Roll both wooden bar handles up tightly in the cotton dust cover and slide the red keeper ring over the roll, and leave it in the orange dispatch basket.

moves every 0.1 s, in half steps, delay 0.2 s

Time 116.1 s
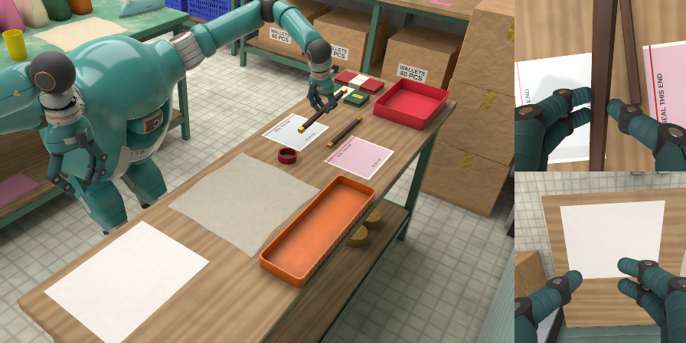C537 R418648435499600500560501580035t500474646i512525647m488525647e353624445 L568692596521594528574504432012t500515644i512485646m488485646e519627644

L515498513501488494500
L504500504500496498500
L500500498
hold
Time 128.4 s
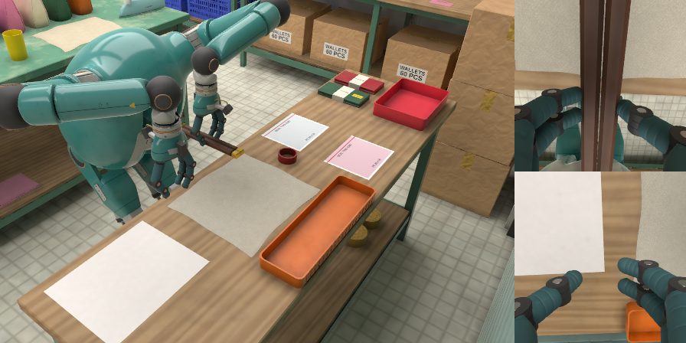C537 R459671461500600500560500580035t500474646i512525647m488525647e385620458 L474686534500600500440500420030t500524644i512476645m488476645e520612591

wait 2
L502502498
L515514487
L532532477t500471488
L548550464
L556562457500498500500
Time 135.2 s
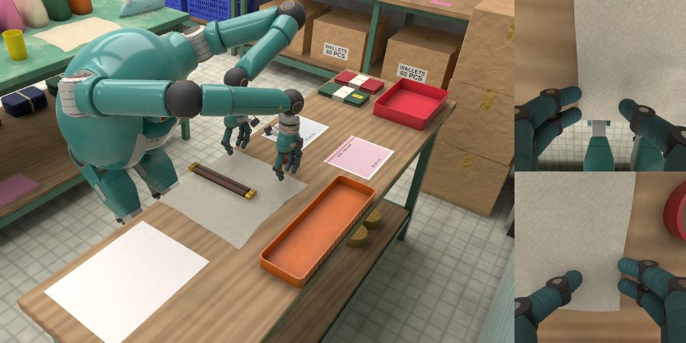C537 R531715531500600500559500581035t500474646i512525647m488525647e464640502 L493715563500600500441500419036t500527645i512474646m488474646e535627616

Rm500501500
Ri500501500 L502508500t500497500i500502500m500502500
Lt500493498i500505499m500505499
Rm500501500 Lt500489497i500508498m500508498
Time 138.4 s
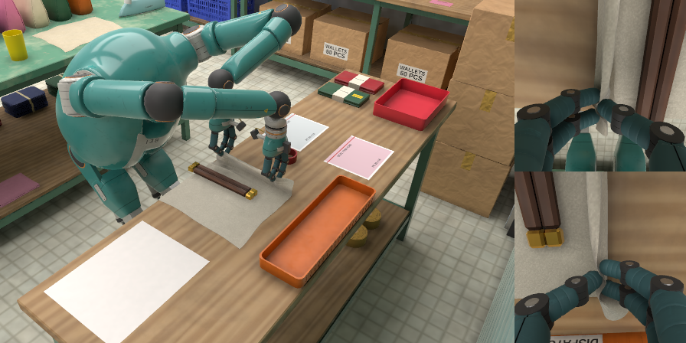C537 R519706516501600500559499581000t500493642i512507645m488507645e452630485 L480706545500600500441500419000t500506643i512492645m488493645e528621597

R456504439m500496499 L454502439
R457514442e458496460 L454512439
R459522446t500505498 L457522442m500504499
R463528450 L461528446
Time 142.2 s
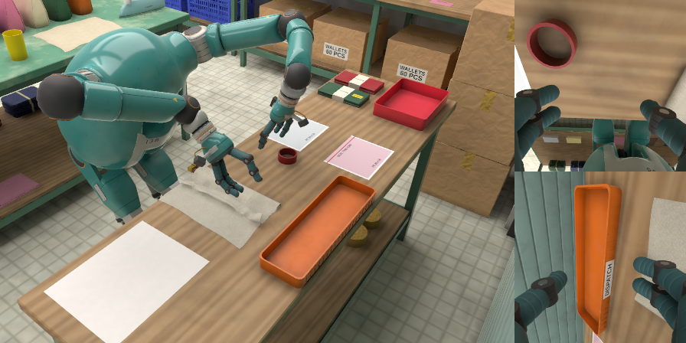C537 R502681477569558457440579513065t500458646i512540647m488540647e405618461 L526695551472594520441500419079t500549646i512452647m488452646e536633613

R499476446409472501500e483526484 L560504506511500513500
R499476446409480503500e491528487 L542504504509500513500
R499476450415488506500e495530487 L522502502
R498480456425496505500e501532488 L508500499
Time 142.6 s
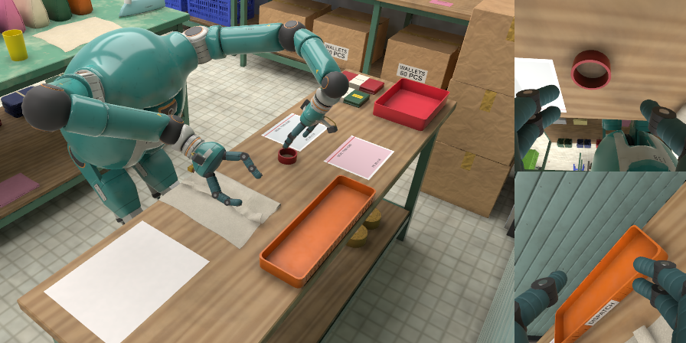C537 R501676465580528447444564448065t500458646i512540647m488540647e401623458 L541696553461588528442500419079t500549646i512452647m488452646e536638605

R499486468441500504500e505528490
R500490478457502504500 L500500500502502500500
R501494488478502502500
L500500500500500500500
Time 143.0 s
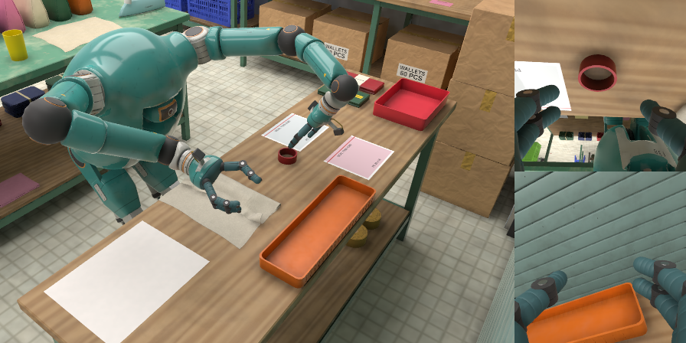C537 R501671457581505442443531424065t500458646i512540647m488540647e401628456 L543696553460587529442500419079t500549646i512452647m488452646e536639604

hold
R500500500500500500500
L498504502
L485522513
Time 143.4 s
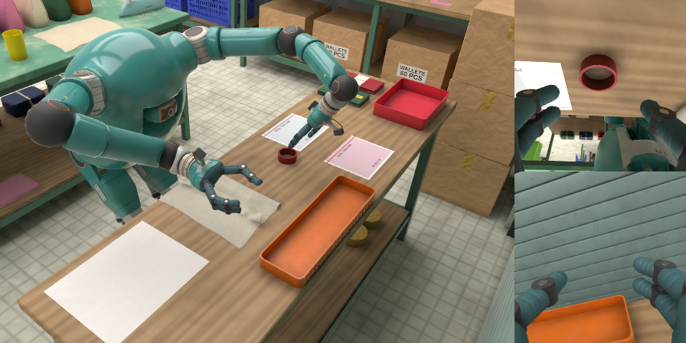C537 R501670455580500441442523422065t500458646i512540647m488540647e402628456 L543696553460587529441500419079t500549646i512452647m488452646e536639603

L471546525
L469566529e512516537
L471576525e509520527
L481568514
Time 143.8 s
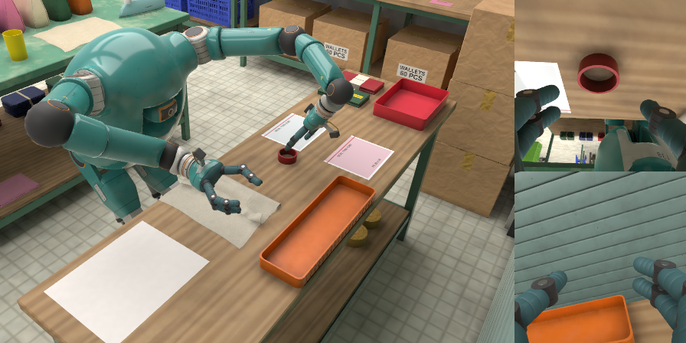C537 R501670455580500441442522422065t500458646i512540647m488540647e402628456 L539703556460587529441500419079t500549646i512452647m488452646e537641609

L489552507
L496528502
hold
hold
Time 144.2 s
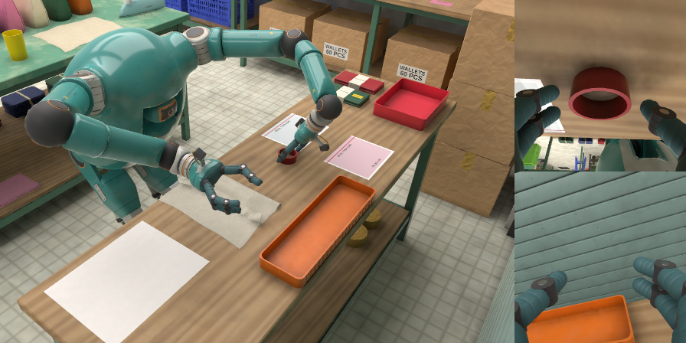C537 R501671455580500441442522422065t500458646i512540647m488540647e402628456 L535716559459586530441500419079t500549646i512452647m488452646e538645611

Lt500496500i500504500m500504500
Lt500488500i500512500m500512500
Lt500488500i500512500m500512500
Li500513500m500512500
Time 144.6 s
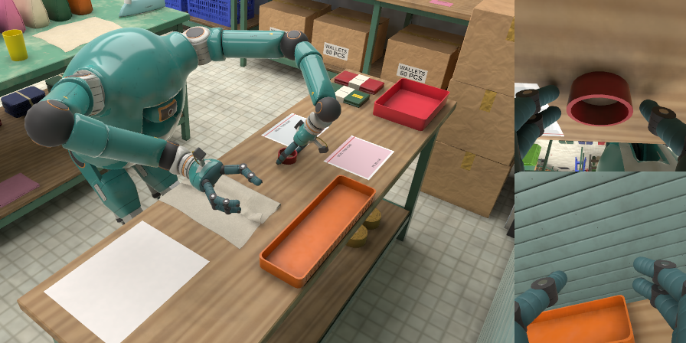C537 R501670455580500441442523422065t500458646i512540647m488540647e402628456 L536716559460587530441501419073t500545646i512453646m488456646e538645611

Lt500496500i500512500m500505500
Lt500496499i500503500
Lt500482496i500510499m500512498
Lt500469491i500518497m500523495
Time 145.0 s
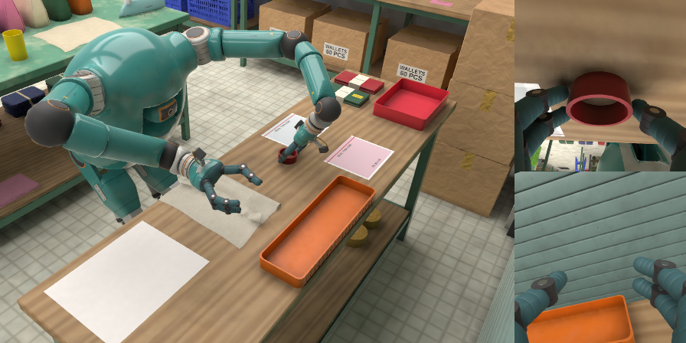C537 R501670455580500441442522422065t500458646i512540647m488540647e402628456 L536716559460587530441501419057t500538646i512463646m488464647e538645611

Lt500466488i500524495m500528493
Lm500529492
Lt500466488i500527494m500532491
hold
hold
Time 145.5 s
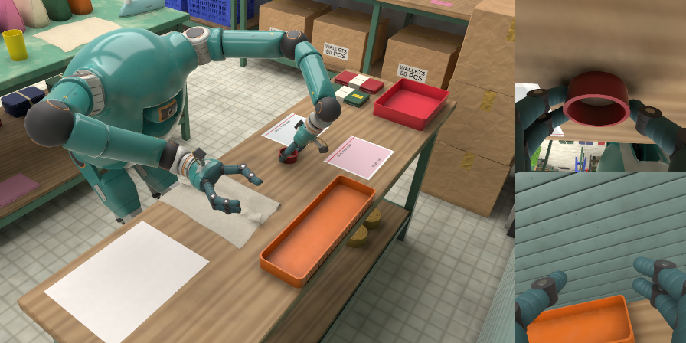C537 R501670455580500441442522422065t500458646i512540647m488540647e402628456 L536716559460587530441501419053t500533645i512463646m488464647e538645611

L500474500
L498444502
L487418511
L474410524
L465422533e496454546
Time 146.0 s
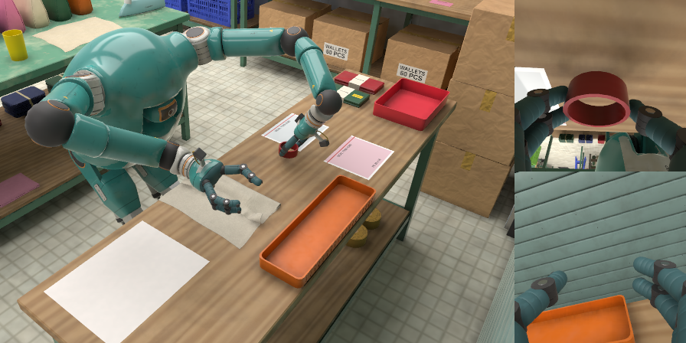C537 R501671455580500441442523422065t500458646i512540647m488540647e401628456 L534706560460587529441500419053t500533645i512463646m488464647e538640614

L460444538e496462546
L462464535502500500500
L471476525
L485490515
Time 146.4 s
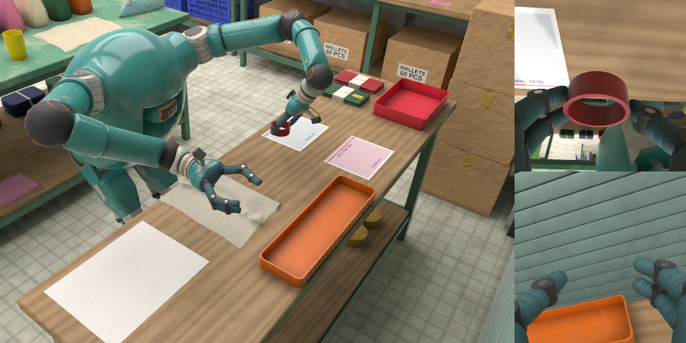C537 R501670455580500441442523422065t500458646i512540647m488540647e401628456 L526693567460587529441500419053t500533645i512463646m488464647e537632624

hold
hold
hold
hold
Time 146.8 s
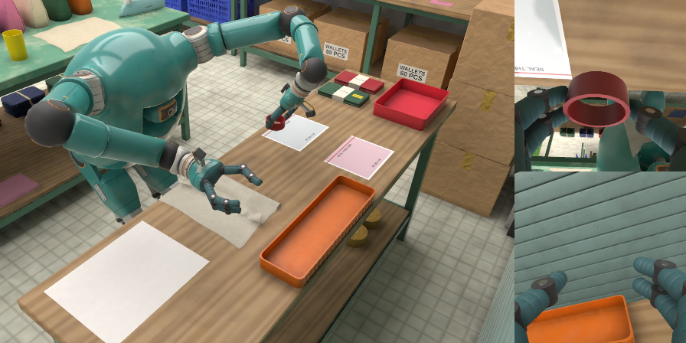C537 R501671455580500441442522422065t500458646i512540647m488540647e402628456 L524691569460587529441500419053t500533645i512463646m488464647e537632626

B499500500
B492499500
B479499500
B464498499
B451498499
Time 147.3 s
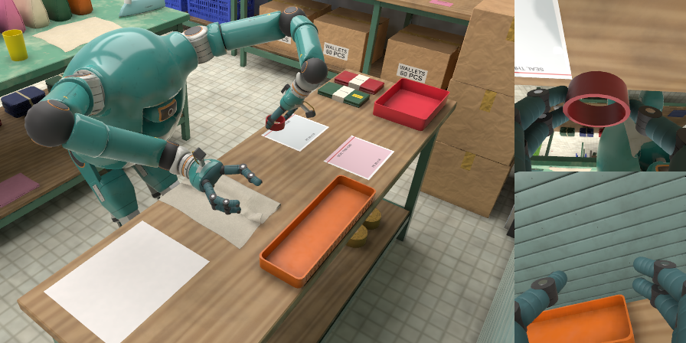C537 R500671456580501441442522422065t500458646i512540647m488540647e398628458 L523692570459586530441500419053t500533645i512463646m488464647e534632628

B443498499
B441497499
B444497499
L500500498 B451498500
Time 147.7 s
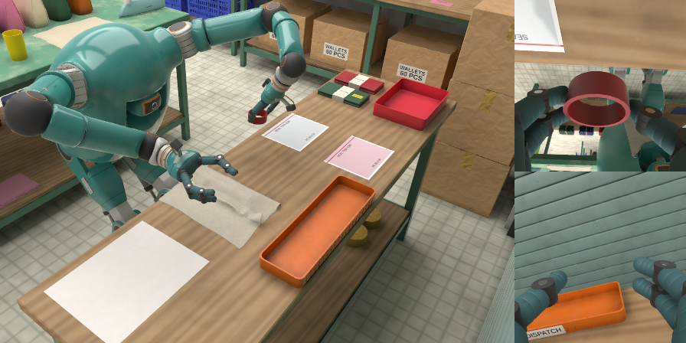C537 R481670468580500440442522422065t500458646i512540647m488540647e379628471 L505691582460587530441500419053t500533645i512463646m488464647e515632640

B461498500
B475499500
B490500500
hold
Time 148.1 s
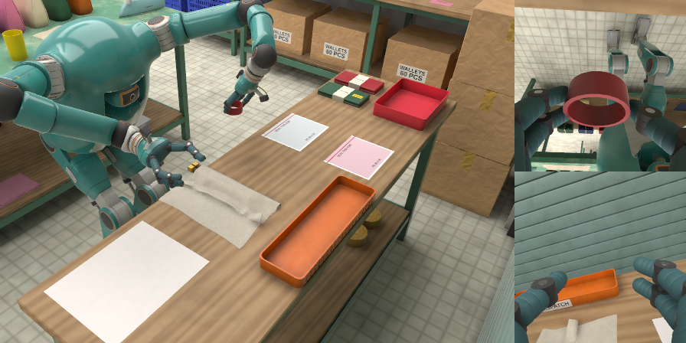C537 R463670479580500440442522422065t500458646i512540647m488540647e364628481 L488691593460587529441500419053t500533645i512463646m488464647e500632650

hold
hold
hold
hold
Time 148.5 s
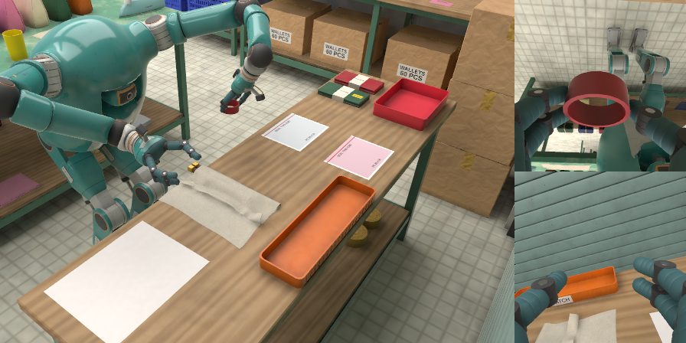C537 R464671479580500440442522422065t500458646i512540647m488540647e364628481 L488692593460587530441500419053t500533645i512463646m488464647e500632650

hold
hold
hold
R500498500
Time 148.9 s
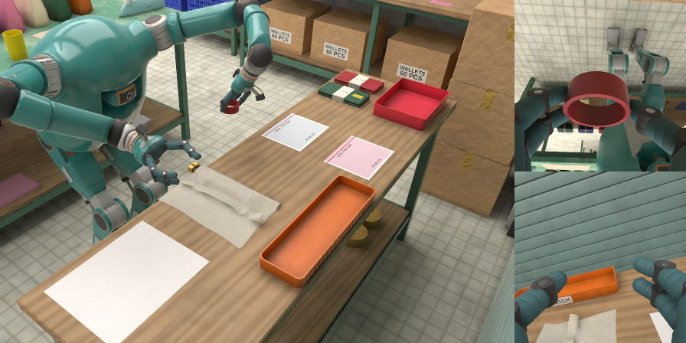C537 R463670480580500440442522422065t500458646i512540647m488540647e364628481 L487691594460587530441500419053t500533645i512463646m488464647e500632650

R500490500e492506495 L500492500e502508504
R500476500e483506492 L500476500e504510504
R500462502498500498500e481498492 L500462500498500498500e504500504
R498450502e480486496 L500452500e500490504
R500446500e480480498 L500450500e498486500
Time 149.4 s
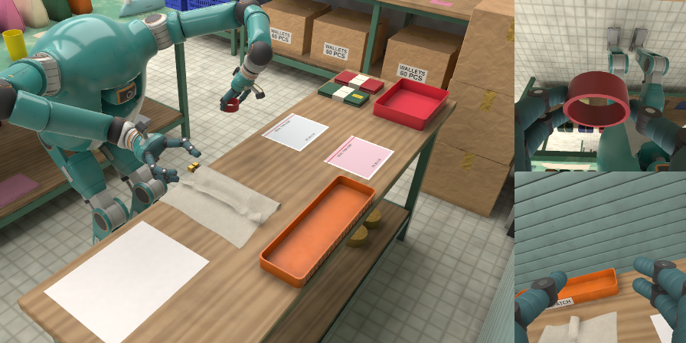C537 R463667480580500440442523422065t500458646i512540647m488540647e361629480 L487688594460587530441500419053t500533645i512463646m488464647e501633651

R500458500e486482499 L500460500e498484500
R500458500e488474501 L500458500e494476497
R500454500e490468503 L500456500e494470499
R500458502e492470503 L500460500e492470499
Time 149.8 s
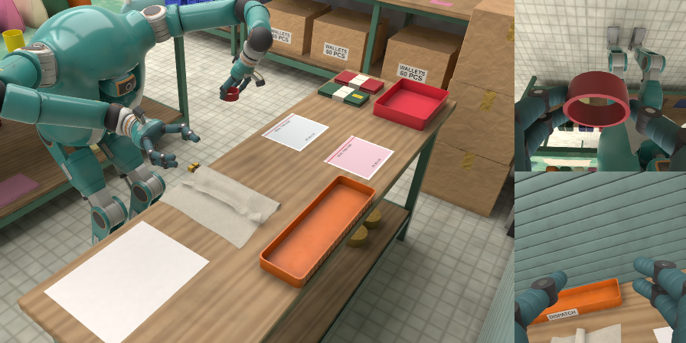C537 R463656480580499440442523422065t500458646i512540647m488540647e358624480 L487678594461587529441500419053t500533645i512463646m488464647e500628651

R500458502498498498500e491468505 L500458500500500498500e490468499
R500454500e491464507 L500454500498500498500e490464501
R498462500500500500500e491468507 L500462500e490468499
R500468502e493474507 L500466500e488474499
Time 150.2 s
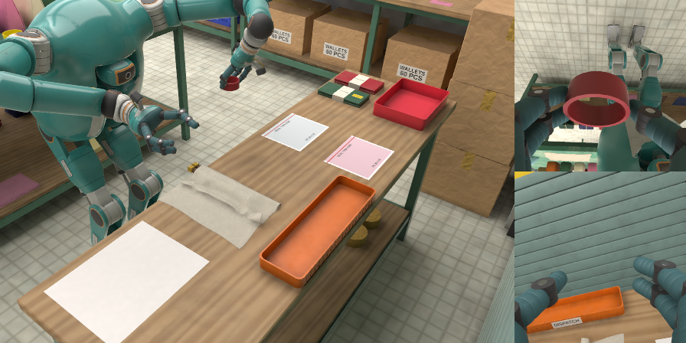C537 R463646480580498440442523421065t500458646i512540647m488540647e356616481 L487668594461588529441500419053t500533645i512463646m488464647e498621651

R500462500e491472509 L500462500e484470496
R500464500e489472511 L500464500e480470496
R502482498502500502500e493480513 L500480500502500502500e479476492
R504502498e495498510 L500496498502500502500e483492490
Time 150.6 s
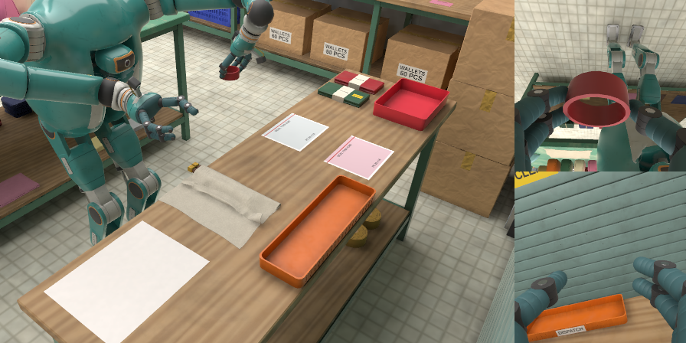C537 R463637480580498440442523422065t500458646i512540647m488540647e354610483 L487659594461588528441500419053t500533645i512463646m488464647e495615650

R502516498502500502500e498512502 L500508500502500502500e493508493
Re498512498 L500510500
R500496500 L502498500
hold
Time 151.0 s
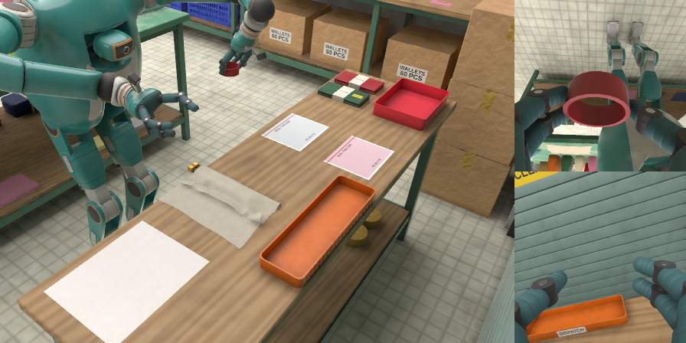C537 R463639479580500440442523422065t500458646i512540647m488540647e353611484 L487659594460586530441500419053t500533645i512463646m488464647e493615649

L500494502500500500500
R500500502 L500498500
R503510506498498502500
R509530515498498504500
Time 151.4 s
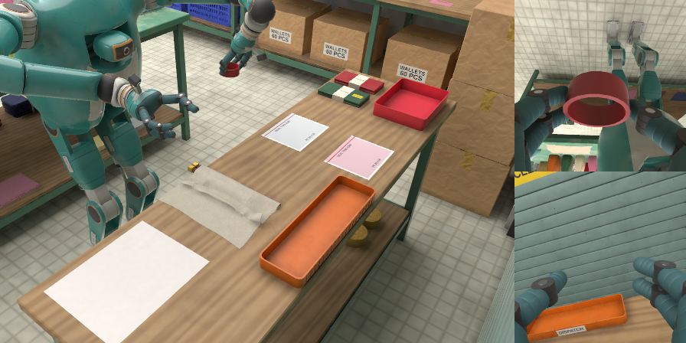C537 R463638480580500440442523422065t500458646i512540647m488540647e353611484 L487659594460587530441500419053t500533645i512463646m488464647e493615649

R514552525496498504500e526540503
R516576538493498505500e536562505
R515594554493496505500e541578510
R511610569493494505500e543594516
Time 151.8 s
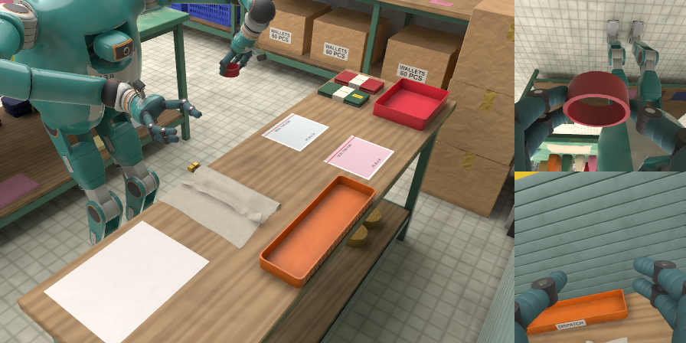C537 R465647484581501441442519421065t500458646i512540647m488540647e359619485 L487659594460587530441500419053t500533645i512463646m488464647e493614649

R506618583494494503500e542608526
R497620596496496502500e536620540
R487618609498496500500e529626551
R476612618500498498500e518628562
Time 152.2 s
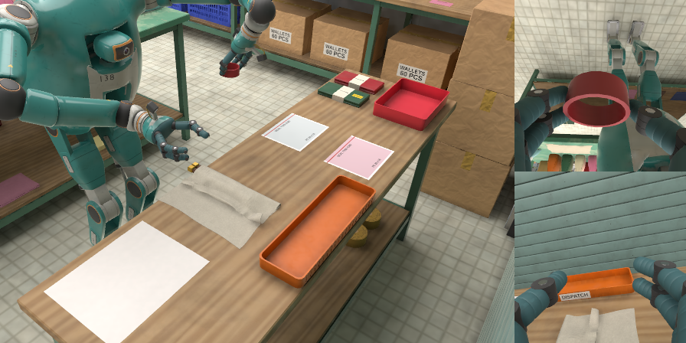C537 R467671500583501444444513418065t500458646i512540647m488540647e367642490 L487659594460587530441500419053t500533645i512463646m488464647e493615649

R468600621502500496500e509624571
R464582619505500494500e500614578
R461566613507502495500e492600580
R460550601507504495500e488584577
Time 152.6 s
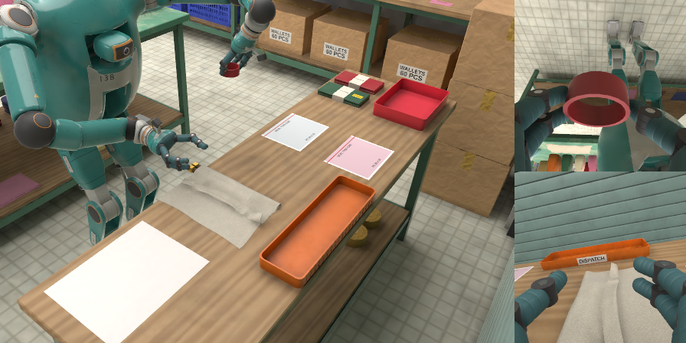C537 R463692522583500445445514418065t500458646i512540647m488540647e370663501 L487659594460587530441500419053t500533645i512463646m488464647e493615649

R464534585507506495500e487566569
R469524567504504496500e488552557
R479516548504504496500e490534541 Lt500467489i500527493m500533490
R487508527e494518523
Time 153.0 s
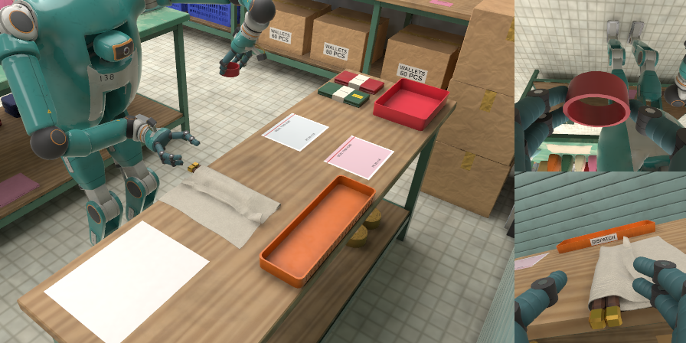C537 R454705546581500442443521420065t500458646i512540647m488540647e367684520 L487658594460587530441500419053t500533645i512463646m488464647e493615649

hold
hold
hold
hold
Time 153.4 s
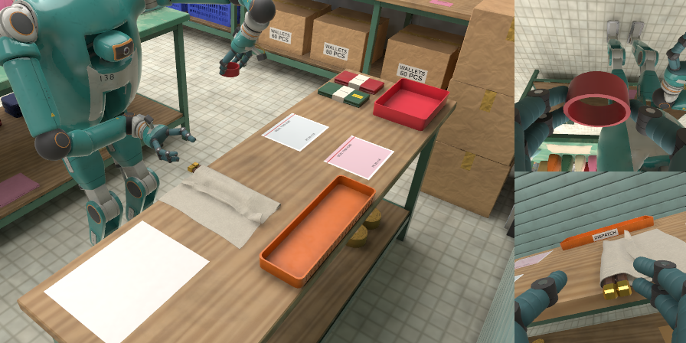C537 R451706551580500441442523422065t500458646i512540647m488540647e366686524 L487658594460587530441500419053t500534645i512464646m488464646e493614649

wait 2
R505524494t500505500i500495500m500495500
R510550485
R514560477i500495500m500495500
R521552474t500501500i500499500m500499500
